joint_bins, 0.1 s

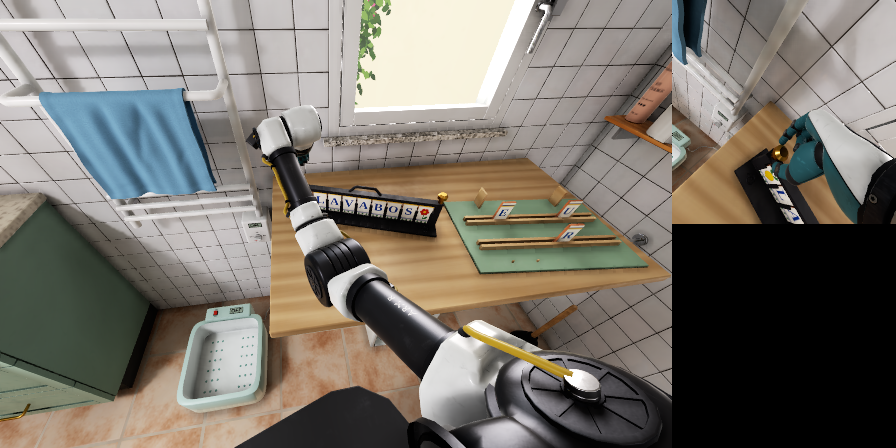R joints 58 -3 65 -8 -83 8, 695 -218 126, 0 0 -100, 99 -13 0, 17, tips 12 25 125, 18 69 125, 7 45 69, -10 42 61, -22 41 56. Torso joints 328. Base. Camera 91 -40 570, 62 -33 -72, -45 -89 2

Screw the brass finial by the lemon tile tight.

128 128 128 128 128 128 24 126 131 127 132 126 127 128 128 128 128 128 128 128 128 128 128 128 128 128
